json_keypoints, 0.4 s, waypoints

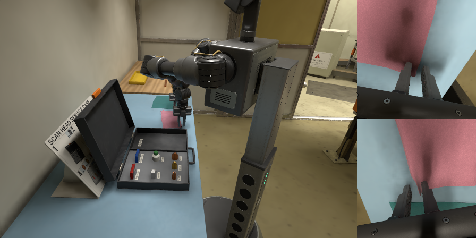R 533 -166 21, -1 0 -100, 71 70 0, 20. L 382 -13 20, 0 0 -100, -71 -70 0, 20. Base. Camera -294 965 697, 51 -72 -47, -80 -60 3
{"right": {"points": [534.2, -166.3, 141.0, 519.1, -180.4, 21.1, 547.8, -152.2, 20.9]}, "left": {"points": [382.1, -13.1, 140.0, 367.7, -27.2, 20.0, 396.2, 0.8, 20.0]}, "base": [0.0, 0.0, 0.000]}

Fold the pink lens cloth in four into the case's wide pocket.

{"right": {"points": [525.8, -171.1, 191.2, 510.3, -184.2, 71.2, 540.3, -157.4, 71.2]}, "left": {"points": [380.2, -20.4, 189.7, 365.8, -33.9, 69.6, 395.5, -7.3, 69.7]}}
